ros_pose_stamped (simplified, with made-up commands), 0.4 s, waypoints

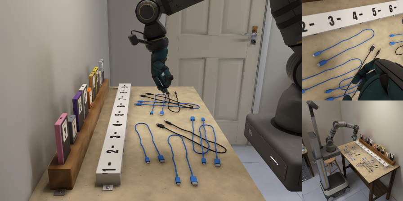R 421 -49 1018, -43 61 -67, 13 -69 -71, 15, tips 14 19 90, 14 58 91, 5 36 63. Base. Camera 502 697 1243, -4 -94 -33, -100 4 1
pose: {position: {x: 0.4211, y: -0.0487, z: 1.0183}, orientation: {x: -0.903, y: -0.144, z: 0.179, w: 0.364}}
gripper: {position: 0.0154}
thumb: {thumb_x: 0.0140, thumb_y: 0.0191, thumb_z: 0.0904}
index: {index_x: 0.0142, index_y: 0.0577, index_z: 0.0913}
middle: {middle_x: 0.0053, middle_y: 0.0364, middle_z: 0.0626}
base: {forward: 0.0000, left: 0.0000, turn_left: 0.000}

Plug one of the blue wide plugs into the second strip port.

pose: {position: {x: 0.4313, y: -0.0284, z: 0.9637}, orientation: {x: -0.908, y: 0.152, z: 0.207, w: 0.331}}
gripper: {position: 0.0132}
thumb: {thumb_x: 0.0140, thumb_y: 0.0214, thumb_z: 0.0901}
index: {index_x: 0.0136, index_y: 0.0578, index_z: 0.0919}
middle: {middle_x: 0.0054, middle_y: 0.0362, middle_z: 0.0626}
base: {forward: 0.0001, left: 0.0001, turn_left: 0.000}
